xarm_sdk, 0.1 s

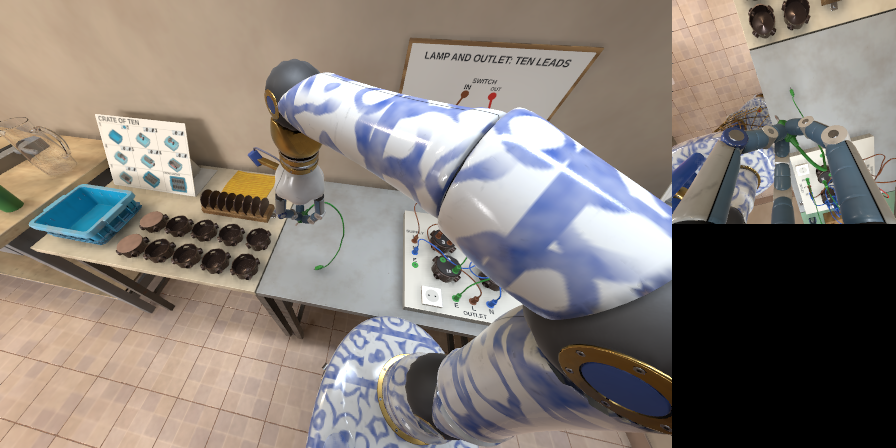R 306 303 352, 8 13 -99, 72 -69 -3, 3, tips 0 -5 142, 11 4 144, -11 4 145. Base. Head 12 52. Camera 14 167 716, 61 12 -78, 20 -98 0
arm.set_servo_cartesian([306.0, 302.8, 352.0, -178.2, -8.9, 46.2])
arm.set_gripper_position(17)
arm.move_thumb(0.0, -4.9, 142.2)
arm.move_index(11.1, 3.8, 144.5)
arm.move_middle(-11.1, 3.6, 144.8)
base.move(0.0, 0.0, 0.0)
head.move(11.6, 51.6)

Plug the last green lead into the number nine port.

arm.set_servo_cartesian([309.5, 251.2, 345.7, -180.1, 0.4, 33.2])
arm.set_gripper_position(98)
arm.move_thumb(0.0, 4.2, 137.2)
arm.move_index(-20.8, -7.2, 118.5)
arm.move_middle(21.9, -7.4, 117.8)
